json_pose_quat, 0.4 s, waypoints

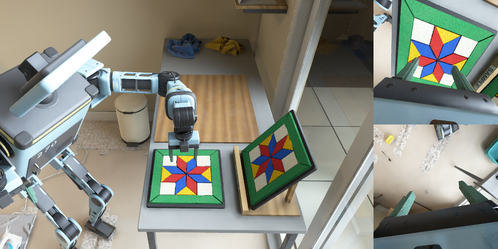R 332 -317 251, 0 0 -100, 20 98 0, 110. L 565 209 100, 0 0 -100, 82 57 0, 82. Base. Camera 977 -474 988, -38 64 -67, 86 51 0
{"right": {"position": [0.332, -0.317, 0.251], "rotation": [0.000, -0.100, -0.995, -0.002], "gripper": 0.110}, "left": {"position": [0.565, 0.209, 0.100], "rotation": [0.000, -0.462, -0.887, 0.001], "gripper": 0.082}, "base": [0.000, 0.000, 0.000]}

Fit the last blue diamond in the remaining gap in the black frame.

{"left": {"position": [0.532, 0.295, 0.129], "rotation": [0.001, -0.422, -0.907, 0.004]}}
